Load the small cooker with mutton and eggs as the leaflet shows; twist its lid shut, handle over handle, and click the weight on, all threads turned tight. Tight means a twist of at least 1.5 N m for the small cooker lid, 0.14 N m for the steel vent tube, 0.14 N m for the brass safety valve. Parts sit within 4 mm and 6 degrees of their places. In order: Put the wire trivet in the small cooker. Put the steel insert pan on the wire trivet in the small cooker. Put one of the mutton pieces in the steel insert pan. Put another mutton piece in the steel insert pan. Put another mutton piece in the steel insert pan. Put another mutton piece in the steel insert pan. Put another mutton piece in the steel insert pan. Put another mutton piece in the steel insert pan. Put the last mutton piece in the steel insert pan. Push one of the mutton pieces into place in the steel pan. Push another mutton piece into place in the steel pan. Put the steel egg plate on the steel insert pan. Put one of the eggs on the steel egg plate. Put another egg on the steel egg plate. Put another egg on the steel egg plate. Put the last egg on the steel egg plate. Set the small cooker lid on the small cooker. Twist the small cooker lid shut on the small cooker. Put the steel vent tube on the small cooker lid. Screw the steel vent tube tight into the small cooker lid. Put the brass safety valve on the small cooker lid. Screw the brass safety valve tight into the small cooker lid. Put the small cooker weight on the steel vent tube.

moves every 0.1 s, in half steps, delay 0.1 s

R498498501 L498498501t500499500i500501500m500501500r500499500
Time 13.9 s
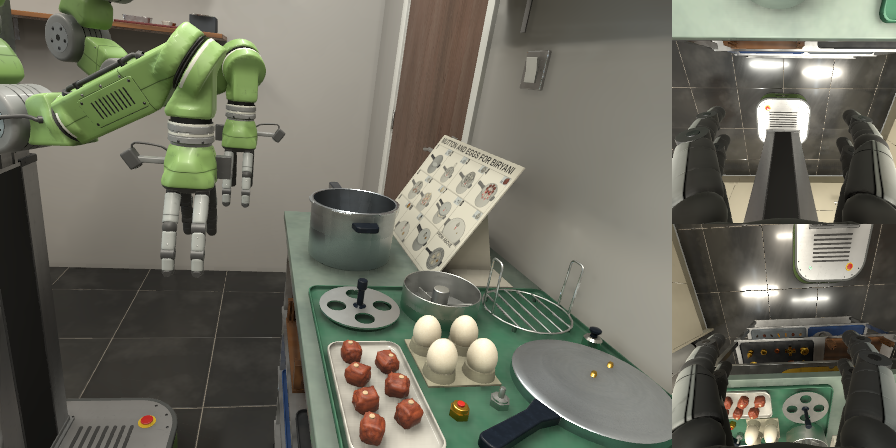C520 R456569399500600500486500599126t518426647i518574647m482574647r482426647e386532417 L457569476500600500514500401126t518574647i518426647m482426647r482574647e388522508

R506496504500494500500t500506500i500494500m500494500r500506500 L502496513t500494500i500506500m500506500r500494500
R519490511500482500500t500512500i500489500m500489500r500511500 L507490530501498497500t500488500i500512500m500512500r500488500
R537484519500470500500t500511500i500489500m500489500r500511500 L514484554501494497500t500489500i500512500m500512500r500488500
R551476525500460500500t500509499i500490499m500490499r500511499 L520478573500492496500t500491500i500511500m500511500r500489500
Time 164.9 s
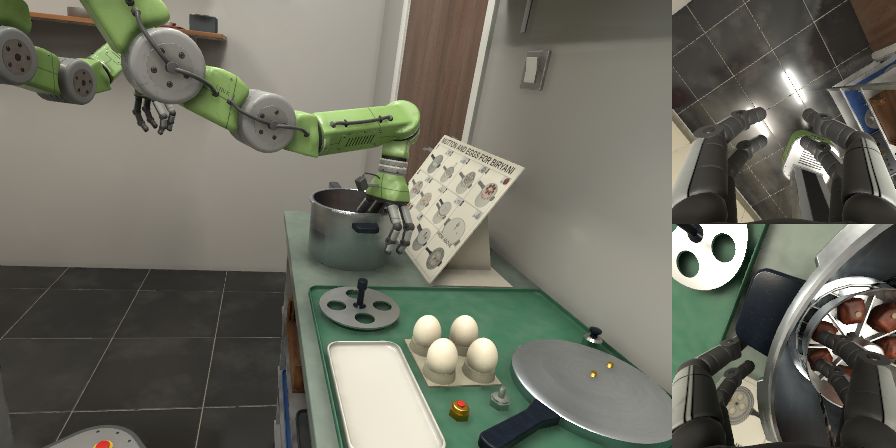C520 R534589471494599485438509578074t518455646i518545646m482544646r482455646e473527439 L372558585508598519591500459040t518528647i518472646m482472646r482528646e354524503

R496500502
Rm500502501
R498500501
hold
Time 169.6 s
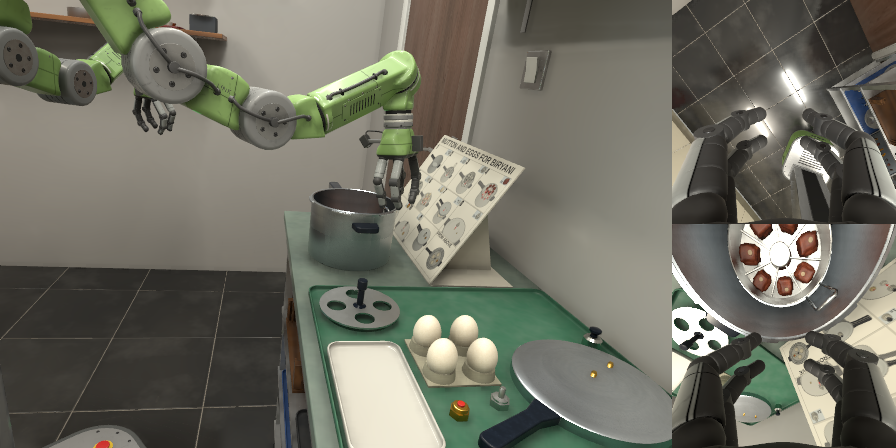C520 R542566475513599490559501581048t518468646i518532647m482532646r482468647e472526441 L373558585508598519591500459040t518528647i518472646m482472646r482528646e354525503

hold
hold
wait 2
R490494476501506502500t500503500i500497500m500497500r500503500
R483490450502516504500t500505500i500495500m500495500r500505500
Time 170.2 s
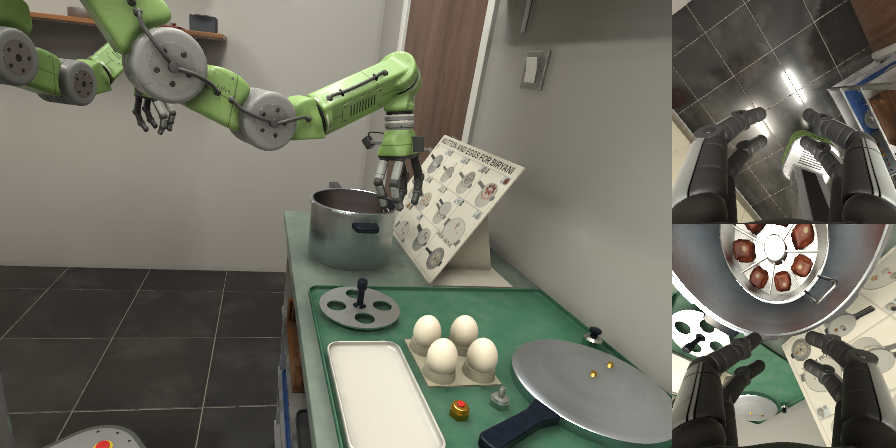C520 R543566475514599490561500579048t518468646i518532647m482532646r482468647e472527440 L373558585508598519591500459040t518528647i518472646m482472646r482528646e354525503

R473496417505526504500i500495500r500505500
R468506395505532506500t500505500i500495500m500495500r500505500
R463520380508534507500t500501500i500498500m500498500r500502500
R461530376509536509500t500501500i500498500m500498500r500502500
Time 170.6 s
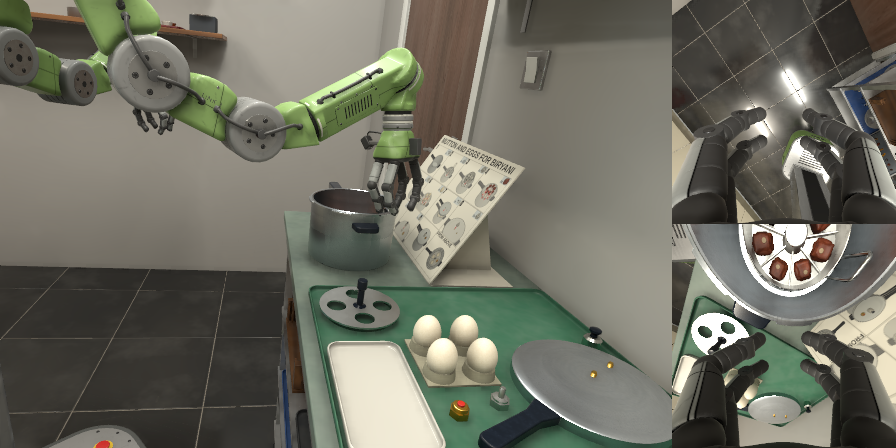C520 R537566458509599491574499567037t518474646i518526647m482526646r482474647e466533429 L372558585508598519591500459040t518528647i518472646m482472646r482528646e354525503

R461542376509538509500t500501500
R463548380508538507500i500498500m500498500r500502500
R466548389507534505500t500502500r500501500
R468544402505530506500t500501500i500498500m500498500r500502500
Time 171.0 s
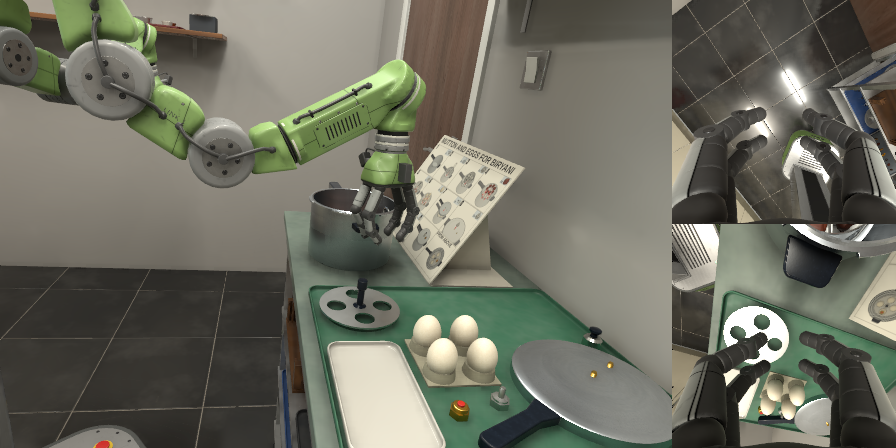C520 R529575434503600497589499546034t518475646i518525647m482524646r482476647e457541415 L373558585508598519591500459040t518528647i518472646m482472646r482528646e354525503

R474534423505524504500i500499500m500499500r500501500
R481524445504518503500m500500501r500499500
R490512471m500501500r500499500
R496504488
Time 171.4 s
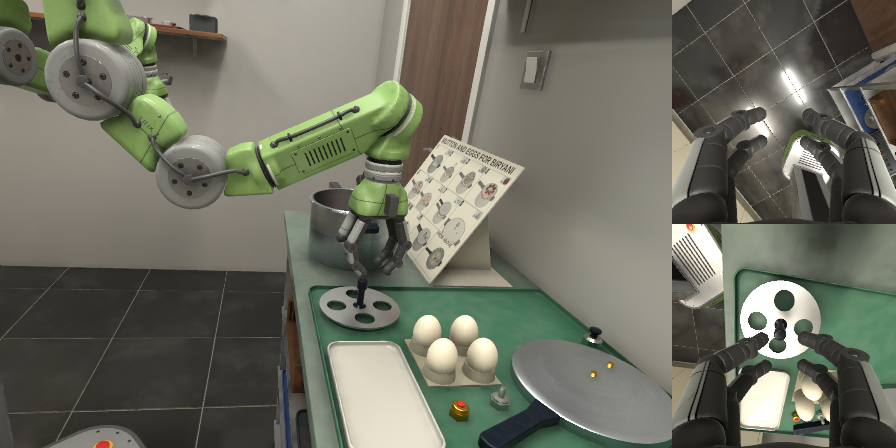C520 R525581420500600500595500531032t518476646i518524646m482524647r482476647e453545410 L373558585508598519591500459040t518528647i518472646m482472646r482528646e354525503

R499500498
hold
R497502499
R497516499
